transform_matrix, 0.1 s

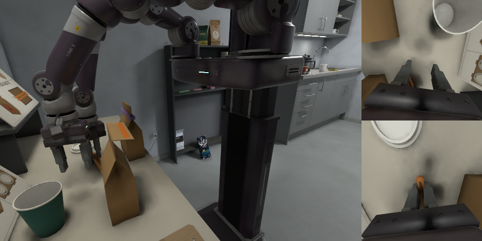R 479 -162 802, 1 0 -100, -99 -17 -1, 16. L 528 -21 859, -1 0 -100, 96 -27 0, 51. Base. Camera 474 491 1127, -46 -82 -33, -87 50 -3
right matrix: 0.165 -0.986 0.010 0.479 -0.986 -0.165 0.002 -0.162 0.000 -0.010 -1.000 0.802; gripper: 0.016
left matrix: 0.266 0.964 -0.005 0.528 0.964 -0.266 -0.004 -0.021 -0.006 -0.004 -1.000 0.859; gripper: 0.051
base: 0.000 0.000 0.000

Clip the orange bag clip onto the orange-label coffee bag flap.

right matrix: 0.122 -0.992 0.009 0.480 -0.993 -0.122 0.002 -0.160 -0.001 -0.009 -1.000 0.833; gripper: 0.009
left matrix: 0.266 0.964 -0.005 0.528 0.964 -0.266 -0.004 -0.021 -0.005 -0.003 -1.000 0.859
